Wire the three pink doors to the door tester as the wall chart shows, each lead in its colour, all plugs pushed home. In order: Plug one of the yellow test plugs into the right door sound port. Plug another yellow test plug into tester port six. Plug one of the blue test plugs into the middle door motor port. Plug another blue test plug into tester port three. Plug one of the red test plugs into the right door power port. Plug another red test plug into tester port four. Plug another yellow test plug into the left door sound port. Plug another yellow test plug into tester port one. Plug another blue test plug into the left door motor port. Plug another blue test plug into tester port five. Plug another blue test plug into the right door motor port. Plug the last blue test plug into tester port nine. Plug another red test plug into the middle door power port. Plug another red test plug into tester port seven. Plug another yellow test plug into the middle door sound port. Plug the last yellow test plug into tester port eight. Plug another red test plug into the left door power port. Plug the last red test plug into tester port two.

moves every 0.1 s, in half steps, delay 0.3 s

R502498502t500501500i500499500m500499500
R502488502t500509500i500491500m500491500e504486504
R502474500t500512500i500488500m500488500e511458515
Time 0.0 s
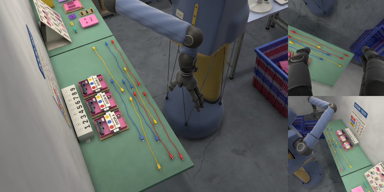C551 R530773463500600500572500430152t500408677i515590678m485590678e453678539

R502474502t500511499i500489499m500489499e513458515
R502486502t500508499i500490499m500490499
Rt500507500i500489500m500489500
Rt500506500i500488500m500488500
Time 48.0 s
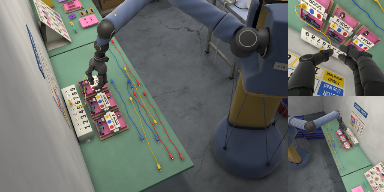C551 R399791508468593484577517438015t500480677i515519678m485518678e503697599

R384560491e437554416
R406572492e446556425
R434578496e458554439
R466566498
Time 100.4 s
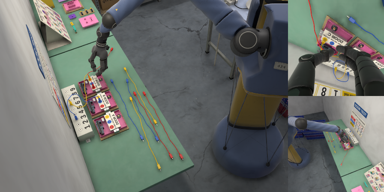C551 R401806559473594480580511442013t500481675i515513675m485520678e521675606

R512488561534484474500t500499500
R510492559532484476500
R508498559532484476500
R508500561532484476500
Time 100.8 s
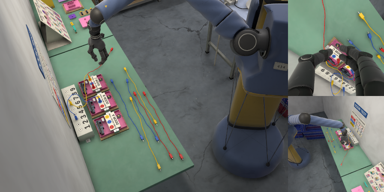C551 R403801575494600501589506455019t500479677i515519678m485520678e512670590

R508504561532484476500
R510506561532484476500
R510508561532484476500
R508512563534484476500
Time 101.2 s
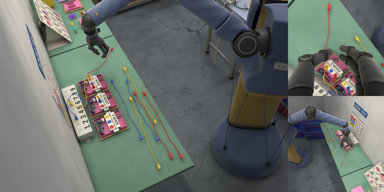C551 R405801588509597523594499467019t500478677i515520678m485520678e500669569

R508514563534484476500
R510518561532484476500
R510520561532484476500
R508524561534484476500
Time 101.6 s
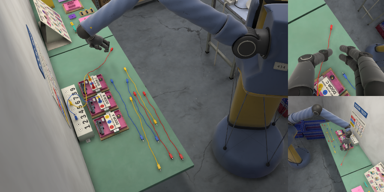C551 R407803602522586545597488477019t500478677i515520678m485520678e489677549

R508528561534482476500
R508532561534482476500
R508538561532482476500
R508546563534482476500
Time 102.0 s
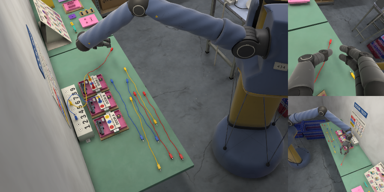C551 R408807615529569566596475484019t500478677i515520678m485520678e480692535

R506556562529484478500
R504572558519490487500
R505576548510496495500
R504564530
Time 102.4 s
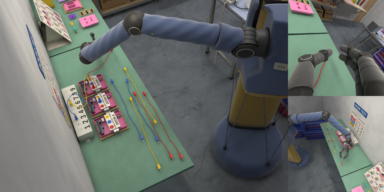C551 R409816628530547583592461489019t500478677i515520678m485520678e473715530

R503542512
R504516502
hold
hold
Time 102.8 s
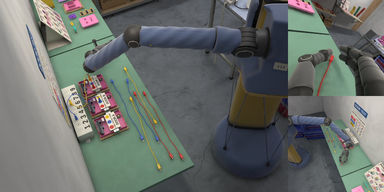C551 R409830637530540586590458488019t500478677i515520678m485520678e472731535

R502498500
R504502500498498500500t500501500
R508512502t500505498i500497499m500497499
R510518503t500501500i500500501m500500501
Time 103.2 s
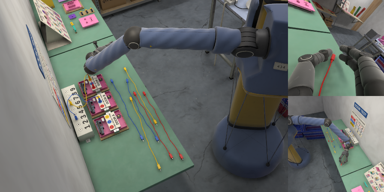C551 R409832637530540587590458488019t500478677i515520678m485520678e472732535

R508522502t500505498i500496499m500496499
R504520502t500499501i500500501m500500501
R504516500t500502499i500498499m500498499
R504512500t500498501i500501500m500500501
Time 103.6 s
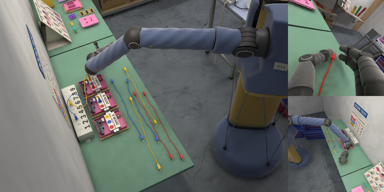C551 R410835637529541586590458489016t500481676i515519678m485519678e472734536

R504506500
R504502500
hold
Rt500497502
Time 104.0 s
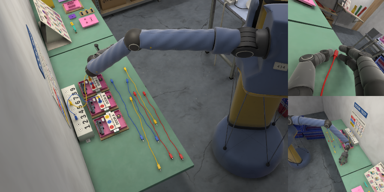C551 R410839637529541586590458489013t500482675i515518677m485518678e472737537

hold
Rt500496502
Rt500497501i500508501m500485494
Rt500501501
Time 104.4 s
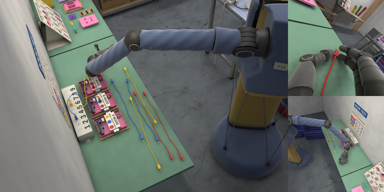C551 R410839637529541587590458489013t500483676i515518678m485518679e472737537

Rt500520491m500485494
Ri500503500m500486493
Rm500485493
Rt500514493m500481491
Rt500512494
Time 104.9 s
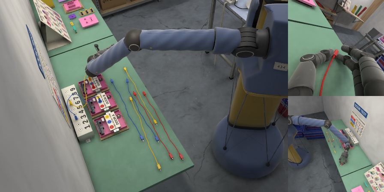C551 R410839637529541587590458489010t500487675i515526678m485512676e472737537

hold
hold
Rm501481491
hold
hold
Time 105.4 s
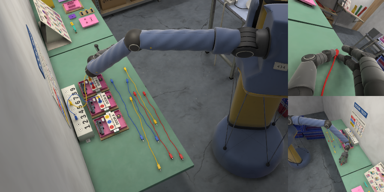C551 R410839637529541586590458489009t500489674i515526678m485514676e472737537

R502480496
R501458486498500502500
R494434466494502506500
R491424443487506511500
R486422427479510519500e509416490
R483430419473514522500e518412501
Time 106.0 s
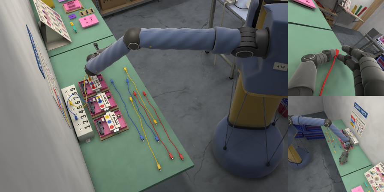C551 R409832633529543586591459490009t500489674i515526678m485514676e472728534

R483436411468516526500
R481440409468516526500
R482450407468518526500
R480456405466518526500
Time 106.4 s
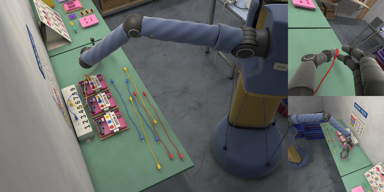C551 R406819618528559576595470488009t500489674i515526678m485514676e475710532

R482462405466516524500
R482464403468516524500
R482468401468516526500
R482470401468516526500
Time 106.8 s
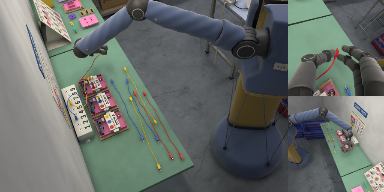C551 R401809595522581555597487481009t500489674i515526678m485514676e484685539

R482474401468516526500
R480476399468516526500
R480480397466516526500
R480482397466516526500
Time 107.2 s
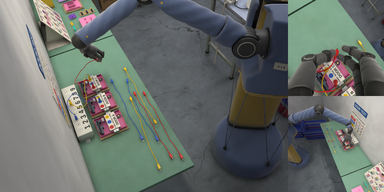C551 R396803573510593534596500471009t500489674i515526678m485514676e492674553

R480486397468516526500
R480488397468516526500e515534581
R480492395466514526500
R478494393466514528500
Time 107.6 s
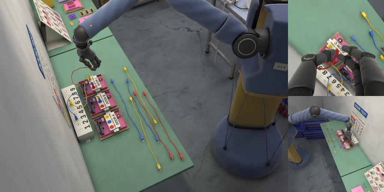C551 R391800551494599512591510459009t500489674i515526678m485514676e499672569

R478498393468516528500
R479500391470514526500
R475504388475512521500
R473508384481508517500
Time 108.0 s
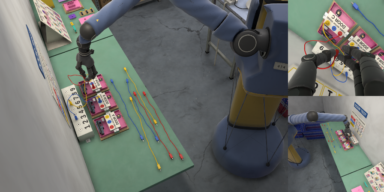C551 R386799528475597492582516446009t500489674i515526678m485514676e502680585

R471518382489504509500
R469526386
R470542402498500502500
R472554426
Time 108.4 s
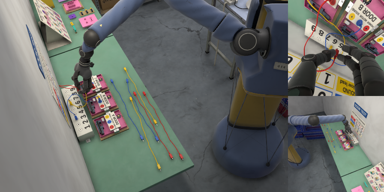C551 R380801505464591482577518438009t500489674i515526678m485514676e497689583

R482552459
R491540483e477542479
R498518498
hold
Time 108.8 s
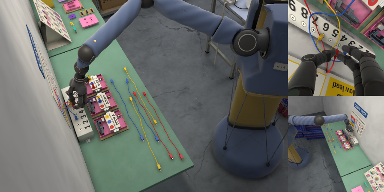C551 R374811489464591481577517438009t500489674i515526678m485514676e489697573

hold
hold
R502498500
R502498502
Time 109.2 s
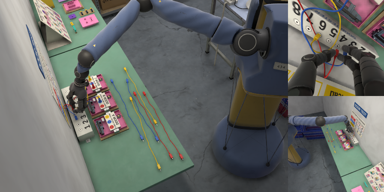C551 R373815488463591481576518438009t500489674i515526678m485514676e486701571

hold
hold
hold
hold
hold
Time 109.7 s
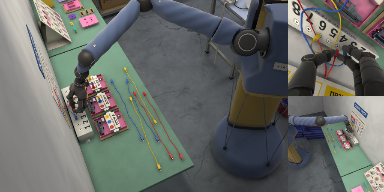C551 R373815488463591481576518438009t500489674i515526678m485514676e486701571

Ri500492500
Ri500485495
Ri500485495
Ri500485494
Ri500486494
Ri500487494
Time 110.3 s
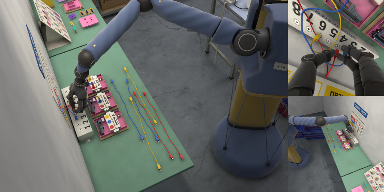C551 R373815488463591481576518438004t500489674i515517676m485514676e486701571

Ri500490495
hold
hold
hold
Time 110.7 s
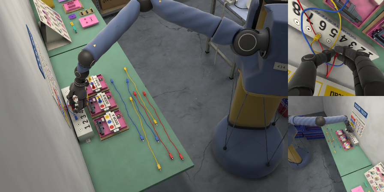C551 R373815488463591481576518438000t500489674i515502670m485514676e486701571

hold
hold
R504496502
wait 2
R502496500
hold
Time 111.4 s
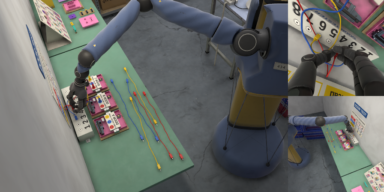C551 R373815488463591481576518438000t500488674i515500669m485514676e487701572

R502502502
R500508502498500498500
R500508502
R500508502
R500506502
R500504500
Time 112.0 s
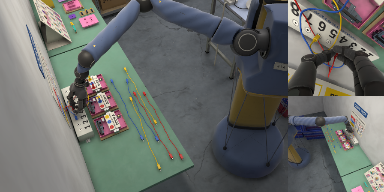C551 R373817488464591480577516438000t500488674i515500669m485514676e486702571

R500502500
R500504500
R500504500
R502504500
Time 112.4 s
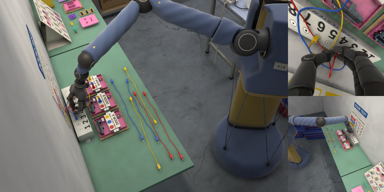C551 R372819488464591480577516438000t500488674i515500669m485514676e486703571

hold
hold
R502500500
hold
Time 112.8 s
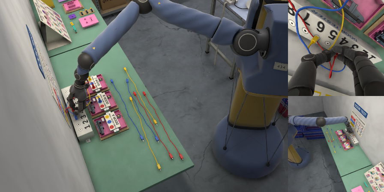C551 R372820488464591480577516438000t500488674i515500669m485514676e485703570

R502500500
R502504500
R500508500
R500510500
R500512498
R502514498
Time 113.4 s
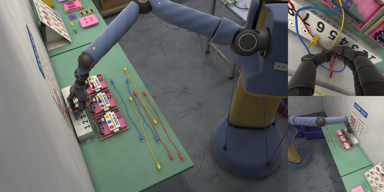C551 R372820488464591480577516438000t500488674i515500669m485513676e485703570

R502516498
R502518498
R502520498
R500516500
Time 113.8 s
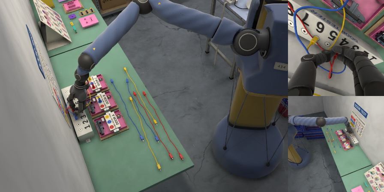C551 R372821488464591480576516438000t500488674i515500669m485513675e485704570

hold
hold
R502502502t500487504i500519508m500508503
R504490504500500500500t500485504m500510504
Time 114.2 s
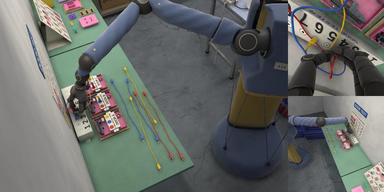C551 R372822488464591479577516438000t500489673i515500669m485513675e485704570

R508474506t500484505i500518508m500511504
R517452509t500495501i500509503
R533424516t500502500i500504502m500500499
R545406521502498498500t500504499m500497499
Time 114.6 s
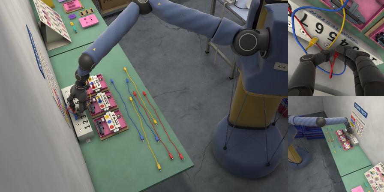C551 R372822489464591479577516438017t500478677i515514675m485520678e486703571

R555412525516488493500e518454501
R561432524531478488500e502464472
R563456520539472482500e489466443
R561472518541472480500
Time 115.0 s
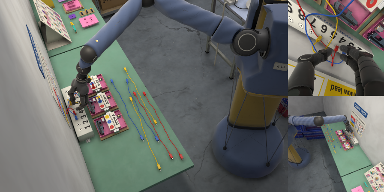C551 R379806492464591481578517439022t500477677i515521678m485522678e492692577

R563484518541472480500
R565490518541472482500
R565494518543470483500
R569500518543470481500
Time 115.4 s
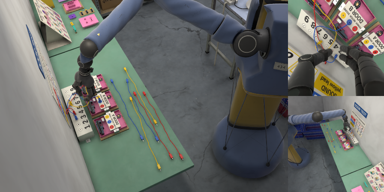C551 R393798497477597501590522462021t500478677i515521678m485521678e492682566

R569506518545470481500
R571510520545470481500
R569512518545470481500
R563514518539474482500
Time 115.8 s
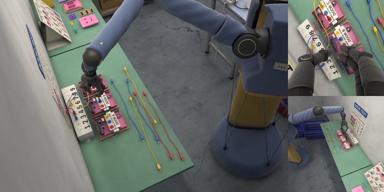C551 R405797501484596523597519486020t500478677i515521678m485521678e491676555

R555514515535478484500
R549514515531478486500e491500417
R549518513531478488500e496494406
R549518513531480488500e496500402
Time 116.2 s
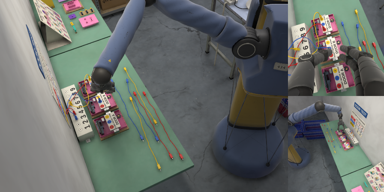C551 R420800506488585551599506514020t500478677i515521678m485521678e489673535

R549520513531480486500e496508404
R547522513531478488500e496514404
R547524513531478488500e496522404
R545526513529480488500e496528404
